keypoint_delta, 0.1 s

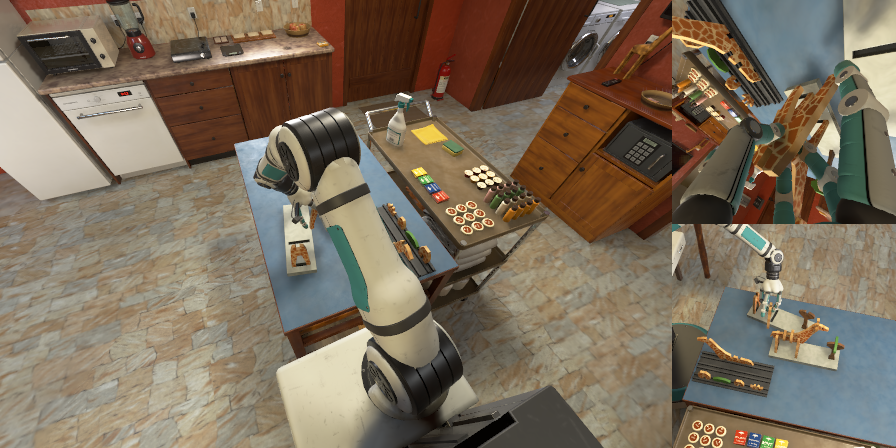R -59 714 673, 51 80 30, -49 -1 87, 7, tips 0 -12 145, 89 -29 145, 6 9 145, -6 9 146, -89 -29 145. Base. Camera 929, 0 78 63, 100 0 0

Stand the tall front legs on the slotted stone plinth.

R448529494513497478511494503t500529477i501500499m488475479r511473479l500500500 B500500500
